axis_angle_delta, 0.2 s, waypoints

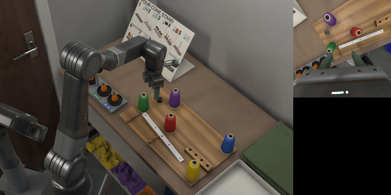R 489 -215 208, 1 1 -100, -82 -57 -1, 62. Base. Camera -595 -490 1469, 63 18 -76, 28 -96 1

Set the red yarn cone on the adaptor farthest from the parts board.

position: -2.4 -5.9 -3.0; rotation: -0.01 0.01 1.00 17.2
base: 0.0 0.0 0.0
